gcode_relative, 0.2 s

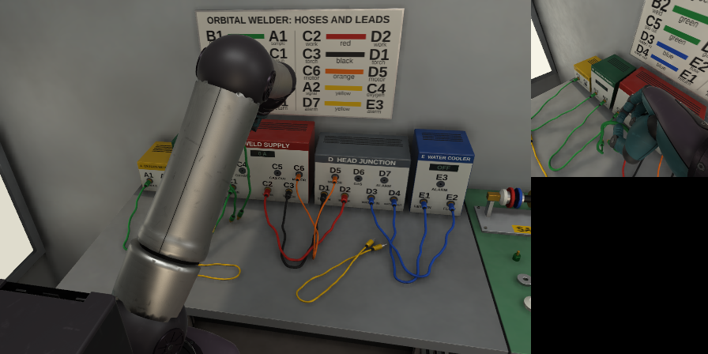R 648 48 277, -16 38 -91, 93 38 0, 0, tips 18 35 106, 19 51 109, 7 45 63, -10 43 56, -22 42 51. Base. Camera -269 -260 761, 83 21 -53, 21 -98 -5

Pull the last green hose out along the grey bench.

G91 G1 X-33.5 Y-14.8 Z-21.4 A0.0 B0.0 C0.0 S0.1
